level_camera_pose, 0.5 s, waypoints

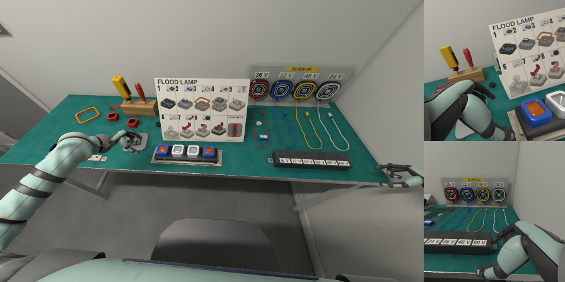R 608 487 203, -64 72 26, 38 0 93, 34, tips 13 7 104, 12 70 105, 5 37 62. L -314 483 344, 52 85 9, 14 1 -99, 43, tips 12 -1 104, 13 -77 105, 5 -36 62. Base. Camera 598, -1 80 59, 100 1 0
R652622301436572526538500593034t500500500i500500500m500500500 L422621336552585509514501401043t500500500i500500500m500500500 B500500500

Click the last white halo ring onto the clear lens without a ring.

Rm500500499 L407620336568572514520500402043t501500500
